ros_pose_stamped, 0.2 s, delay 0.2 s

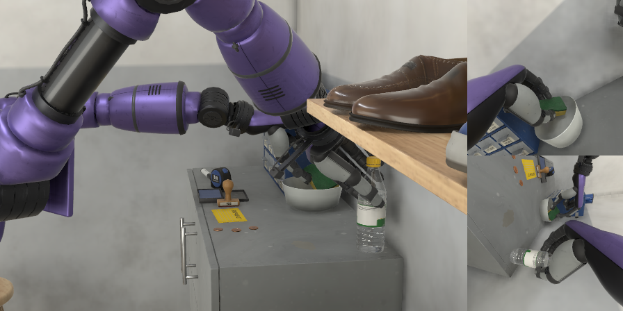R 790 -698 937, 53 -47 -71, 67 74 0, 54, tips 26 42 217, 37 123 219, 7 122 219, -22 118 213, -48 122 191. L 1040 -407 915, 40 -33 -86, -67 53 -52, 41, tips 27 -45 219, 42 -109 219, 11 -114 220, -17 -71 114, -37 -69 103. Camera -622 -1435 1350, 77 61 -20, 62 -78 -1
right_pose: {position: {x: 0.7901, y: -0.6983, z: 0.9367}, orientation: {x: 0.332, y: 0.862, z: -0.136, w: 0.358}}
right_gripper: {position: 0.0539}
right_thumb: {thumb_x: 0.0261, thumb_y: 0.0424, thumb_z: 0.2173}
right_index: {index_x: 0.0371, index_y: 0.1229, index_z: 0.2193}
right_middle: {middle_x: 0.0068, middle_y: 0.1222, middle_z: 0.2186}
right_ring: {ring_x: -0.0216, ring_y: 0.1181, ring_z: 0.2128}
right_little: {little_x: -0.0483, little_y: 0.1223, little_z: 0.1915}
left_pose: {position: {x: 1.0401, y: -0.4065, z: 0.9148}, orientation: {x: -0.418, y: 0.868, z: -0.243, w: 0.113}}
left_gripper: {position: 0.0406}
left_thumb: {thumb_x: 0.0273, thumb_y: -0.0447, thumb_z: 0.2186}
left_index: {index_x: 0.0415, index_y: -0.1093, index_z: 0.2192}
left_middle: {middle_x: 0.0114, middle_y: -0.1138, middle_z: 0.2204}
left_ring: {ring_x: -0.0170, ring_y: -0.0708, ring_z: 0.1141}
left_little: {little_x: -0.0370, little_y: -0.0685, little_z: 0.1029}

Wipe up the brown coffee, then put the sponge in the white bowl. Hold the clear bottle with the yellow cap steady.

right_pose: {position: {x: 0.7901, y: -0.6983, z: 0.9371}, orientation: {x: 0.332, y: 0.862, z: -0.137, w: 0.358}}
right_gripper: {position: 0.0393}
right_thumb: {thumb_x: 0.0274, thumb_y: 0.0589, thumb_z: 0.2139}
right_index: {index_x: 0.0364, index_y: 0.1108, index_z: 0.2166}
right_middle: {middle_x: 0.0072, middle_y: 0.1176, middle_z: 0.2177}
right_ring: {ring_x: -0.0216, ring_y: 0.1188, ring_z: 0.2129}
right_little: {little_x: -0.0482, little_y: 0.1225, little_z: 0.1914}
left_pose: {position: {x: 1.0411, y: -0.4073, z: 0.8860}, orientation: {x: -0.419, y: 0.866, z: -0.246, w: 0.116}}
left_gripper: {position: 0.0256}
left_thumb: {thumb_x: 0.0267, thumb_y: -0.0492, thumb_z: 0.2178}
left_index: {index_x: 0.0411, index_y: -0.1092, index_z: 0.2198}
left_middle: {middle_x: 0.0113, middle_y: -0.1100, middle_z: 0.2192}
left_ring: {ring_x: -0.0171, ring_y: -0.0708, ring_z: 0.1142}
left_little: {little_x: -0.0366, little_y: -0.0686, little_z: 0.1029}
